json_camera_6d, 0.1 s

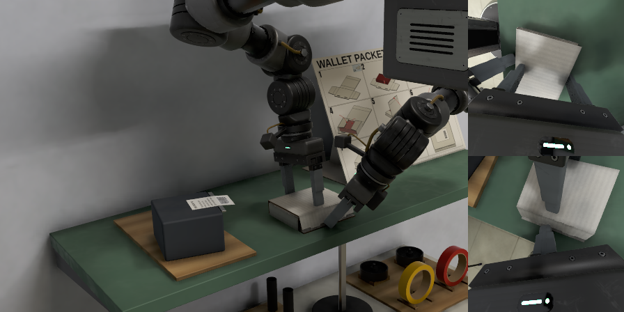R 190 124 1192, -51 71 49, 42 -29 86, 0. L 143 82 1254, 14 98 17, -53 -7 85, 82. Camera 505, -5 -95 -30
{"right": {"position": [0.190, 0.124, 1.192], "rotation": [-0.750, -0.644, 0.148, 0.418, -0.290, 0.861], "gripper": 0.000}, "left": {"position": [0.143, 0.082, 1.254], "rotation": [-0.838, 0.209, -0.504, -0.527, -0.073, 0.847], "gripper": 0.082}}

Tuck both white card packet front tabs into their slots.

{"right": {"position": [0.185, 0.120, 1.198], "rotation": [-0.744, -0.653, 0.144, 0.425, -0.295, 0.856], "gripper": 0.000}, "left": {"position": [0.145, 0.084, 1.250], "rotation": [-0.840, 0.206, -0.502, -0.523, -0.060, 0.851], "gripper": 0.080}}
